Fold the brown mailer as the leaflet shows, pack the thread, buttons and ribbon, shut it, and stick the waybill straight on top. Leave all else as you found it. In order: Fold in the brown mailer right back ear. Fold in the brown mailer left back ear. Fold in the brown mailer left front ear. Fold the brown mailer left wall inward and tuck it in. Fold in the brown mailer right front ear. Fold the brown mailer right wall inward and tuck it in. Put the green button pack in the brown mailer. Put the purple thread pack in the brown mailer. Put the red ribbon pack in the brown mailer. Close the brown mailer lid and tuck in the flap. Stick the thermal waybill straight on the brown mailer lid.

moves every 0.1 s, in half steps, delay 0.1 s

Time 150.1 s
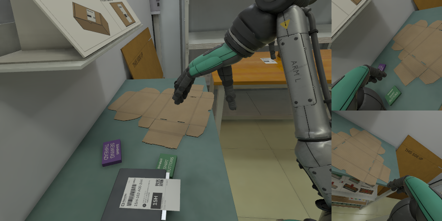C532 R584553422500600499412501548096t515488623i521606624m504606625r487607622l472604602e674460391 L520550338500600500588500453096t515512623i521394624m504394625r487393622l472396602e556565272

hold
B500498501
B500493503
B501487507
B501480511
B501474514
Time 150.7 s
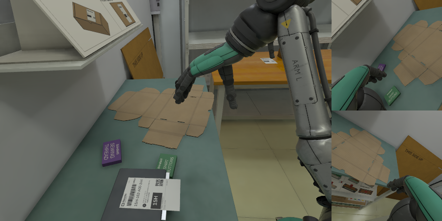C532 R583553425501600500411501546096t515488623i521606624m504606625r487607622l472604602e675460396 L521550340500600500589500455096t515512623i521394624m504394625r487393622l472396602e559565275

B502468516
B502462519
B502457523
B503453525
B504449526
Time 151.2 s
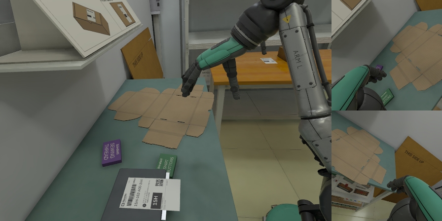C532 R582553441500600500408501539096t515488623i521606624m504606625r487607622l472604602e675460418 L526549350499600500592501462096t515512623i521394624m504394625r487393622l472396602e569565288

L499500502 B504446528
B504444530
B504442530
B504441530
B504441531
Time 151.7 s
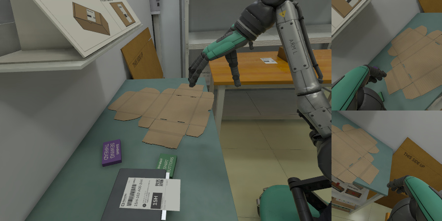C532 R577553462501600499404501528096t515488623i521606624m504606625r487607622l472604602e672460451 L532550367499600500596500472096t515512623i521394624m504394625r487393622l472396602e581565309

B504441531
B503443530
B503446528
B503449527
B503452525
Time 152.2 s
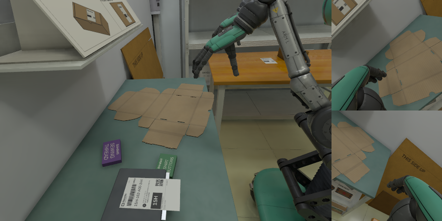C532 R570553483501600499402501517096t515488623i521606624m504606625r487607622l472604602e666460481 L536549383499600500599501483096t515512623i521394624m504394625r487393622l472396602e591565331

B503456522
B502461520
B502467517
B502473514
B501479511
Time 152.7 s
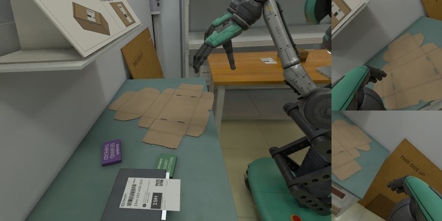C532 R564553496501600499401501510096t515488623i521606624m504606625r487607622l472604602e660460501 L537549394499600500600500490096t515512623i521394624m504394625r487393622l472396602e596565346

B500486508
B500493504
hold
hold
hold
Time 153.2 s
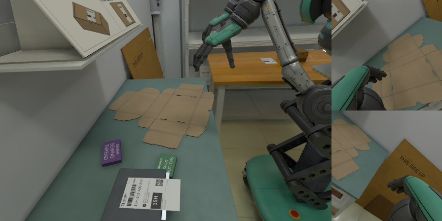C532 R563553498501600500400501509096t515488623i521606624m504606625r487607622l472604602e658460505 L537550395500600500600500492096t515512623i521394624m504394625r487393622l472396602e597565349

hold
hold
Le487490473
Le477482458
Le474482459
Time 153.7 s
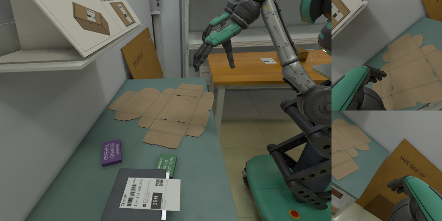C532 R563553498501600500400501509096t515488623i521606624m504606625r487607622l472604602e659460505 L537550395499600500600501492096t515512623i521394624m504394625r487393622l472396602e595563344

R500498500 Le475484464
Le473484465
Le472482467
Re511516499 L501498498e473484469
Re511518499 Le474484474
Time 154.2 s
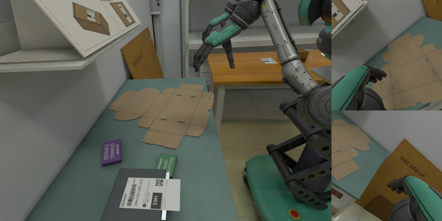C532 R563553498501600499400501509096t515488623i521606624m504606625r487607622l472604602e661464505 L537550395499600500600501492096t515512623i521394624m504394625r487393622l472396602e588559335

Re512520501 Le476486476
Re512520501 Le479486479
Re510518501 Le480486482
Re509518498 Le482488484
R502500499e509516498
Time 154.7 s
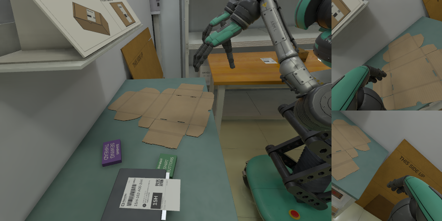C532 R563553498501600500400501509096t515488623i521606624m504606625r487607622l472604602e663469505 L537549395499600500600501492096t515512623i521394624m504394625r487393622l472396602e582555329

Re508516500 L500500500e488494490
L500500500e489490488
Le493494494
R500500500 L500500500501500498500
hold
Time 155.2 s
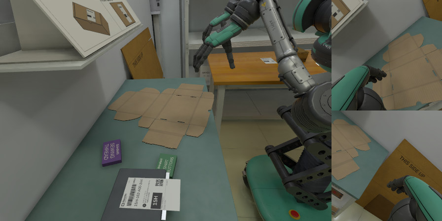C532 R563553498501600499400501509096t515488623i521606624m504606625r487607622l472604602e665472505 L537549395499600500600500492096t515512623i521394624m504394625r487393622l472396602e580554328

hold
hold
hold
R500504500e500508506
R500508500498498499500e502518515
R501512498499496498500e501530525
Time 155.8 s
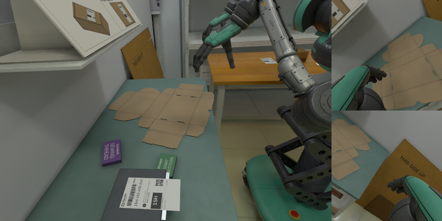C532 R563554498501600499400501508096t515488623i521606624m504606625r487607622l472604602e665474507 L537550395500600500600500492096t515512623i521394624m504394625r487393622l472396602e580554328

R499516498499496498500e499540533
R497522495499496498500e497548539
R495524494499494498500e494560542
R492526491499494498500e492570543
R487530488499494498500e485580544
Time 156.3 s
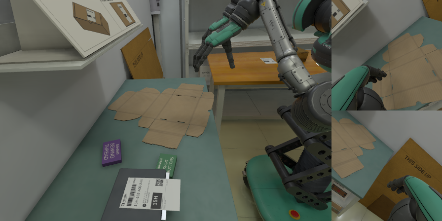C532 R562560496504600497400504503096t515488623i521606624m504606625r487607622l472604602e664488517 L537550395500600500600500492096t515512623i521394624m504394625r487393622l472396602e580554328

R482532482498494499500e480586540
R479530479499494502500e475598536
R474528474501494502500e468602530
R468526468503494503500e458600521
R465524463503496503500e451602511
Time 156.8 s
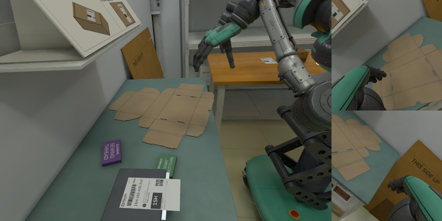C532 R555568490503600498400503497096t515488623i521606624m504606625r487607622l472604602e656515526 L537550395500600500600500492096t515512623i521394624m504394625r487393622l472396602e580554328

R462518458501498504500e448600501
R463512456502500507500
R462504452502500509500
R464502452502500507500
R466498453502502507500e445568474
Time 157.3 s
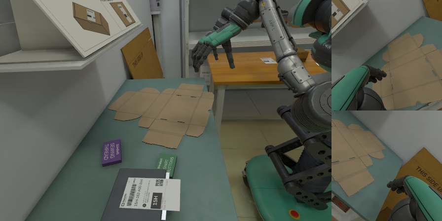C532 R544571477498600499400497497096t515488623i521606624m504606625r487607622l472604602e641539524 L537550395500600500600500492096t515512623i521394624m504394625r487393622l472396602e580554328

R472494454502502507500e450560471
R475490457500502506500e456548473
R479490465500502506500e464538475
R486492471501502504500e471528479
R490494478499502504500e480520484
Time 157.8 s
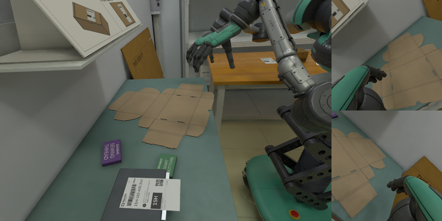C532 R538569467492600500400492499096t515488623i521606624m504606625r487607622l472604602e630551517 L537550395500600500600500492096t515512623i521394624m504394625r487393622l472396602e580554328

R494496486
hold
hold
hold
Lt511493502i500495498m500498500
Lt543468499i502485493m500490498r500495498l499499499
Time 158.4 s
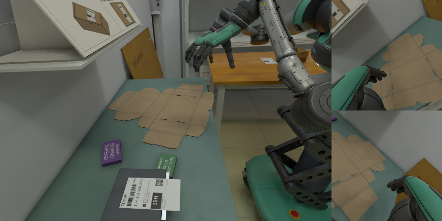C532 R537569465491600500400491499096t515488623i521606624m504606625r487607622l472604602e628552516 L537550395500600500600500492096t518511624i521393624m504393625r487393622l472396602e580554328

Lt559437483i504470481m500476494r498486495l496494496
Lt544416463i505472479m500462483r496472485l492487490
Lt499415453i504477479m500466480r496471481l491485487
Lt482446468i502490489m501484488l492488488
Lt484477486i501497496m501492492r499493494
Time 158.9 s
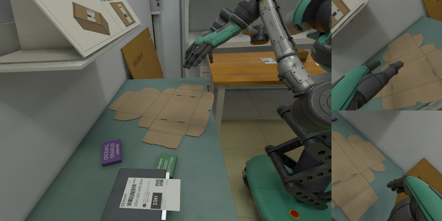C532 R537569465491600500400491499096t515488623i521606624m504606625r487607622l472604602e628552516 L537550395500600500600500492036t567405580i526358600m504350606r483360603l463383592e580554328

Lt491494498m500501501
Lt494504507i502507507m500533519r501519513l499501500
Lt489511513i502516513m500589513r504571517l504533514
Lt482518515i502524516m501604468r506599481l513572500
Lt480515510i501518511m501569439r506578447l516575466
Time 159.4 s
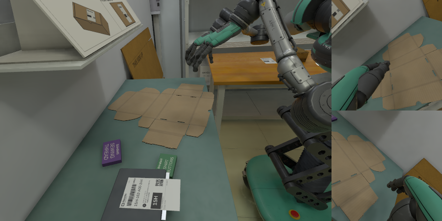C532 R537569465491600500400491499096t515488623i521606624m504606625r487607622l472604602e628552516 L537550395500600500600500492000t549410590i528379617m505438615r487432616l471420605e580554328

Lt484510504i501508504r503531443l507543451
Lt492506501i500502500l506510468
Lt498503501i500501500m500500495l503499490
Lt500502501i500498499l501499495
Rt511507502i500505498m500502500 Lt500501500i501497498m500500499r500500499l501500498
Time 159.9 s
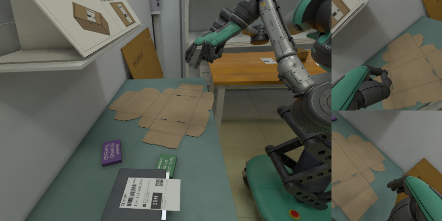C532 R537569465491600500400491499096t515488623i521606624m504606625r487607622l472604602e628552516 L537550395500600500600500492000t533421595i528394624m505460564r490463559l478463557e580554328

Rt543533499i502515493m500510498r499506498l499501499 Li501496497l500500498
Rt559563483i504530481m500524494r498514495l496506496 Li501497498l500499499
Rt544584463i505528479m500538483r497527485l492513490 Li500497498l500499499
Rt499584453i504523479m500534480r496529480l491515487 Li500497497
Rt482554468m501516488l492512488
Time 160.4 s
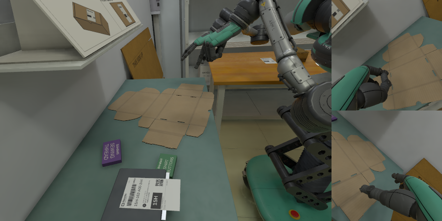C532 R537569465491600500400491499050t577577591i526638604m504646610r484634608l465615595e628552516 L537550395500600500600500492000t533422594i528393624m505460564r490463559l478462555e580554328

Rt484523485i501503496m501507493r498508493
Rt491506498m500498502r499502498
Rt494496507i501489511m500466519r501482514l499499500
Rt489488514i502481515m500411511r504435520l504467514
Rt482482515i502476515m501397467r507402487l513428500
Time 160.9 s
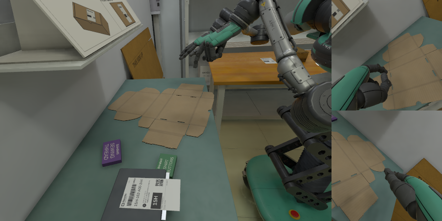C532 R537569465491600500400491499018t556598582i527634607m504628620r483630610l461616593e628552516 L537550395500600500600500492000t533422594i529391621m505460564r490463559l478462555e580554328

Rt479484510i502484509m501433439r506420445l516425466
Rt484492503i501494503m501479451l507457451
Rt493495501i500498500l505490468
Rt498497501i500501499m500500495l503501487
R500500500t500497501i500499500r500501495l501501495
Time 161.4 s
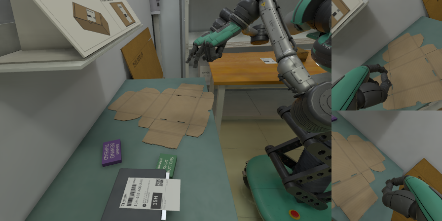C532 R537569465491600500400491499000t533580594i528608623m506540565r490536562l477536558e628552516 L537550395500600500600500492000t533422594i529391621m505460564r490463559l478462555e580554328

R493512502i501503498 L488508490499504502500e504494478
R484528506t500499500r500500498 L473522478501508502500e509490455
R470548510i501504498r500500499 L454538464502514501500e519500441
R456568514i500504498 L437552453502520501500
R451576517i500504498 L426558447503522503500
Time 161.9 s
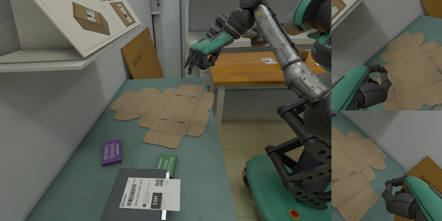C532 R530579467492600500400492499000t533578595i529606624m505540564r490537559l478537554e627556514 L528557388499600500598501481000t533422594i529391621m505460564r490463559l478462555e583554317

R453576518 L426560445503524505500
R462562516 L427558443503524505500e530522469
R474544511 L427558443503522505500
R486524504 L424560445503522505500
R496508501 L424560445503524505500
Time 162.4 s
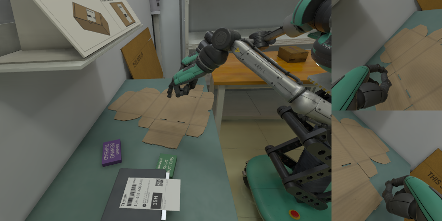C532 R522594470492600500400492499000t533578595i528606624m505540564r490537558l478537554e625561510 L507573374496600502592504461000t533422594i529391621m505460564r490463559l478462555e589558310

L425560443503524505500
L425560443503522505500
L426558445503522505500
L430556448500522506500
L441544458500518506500
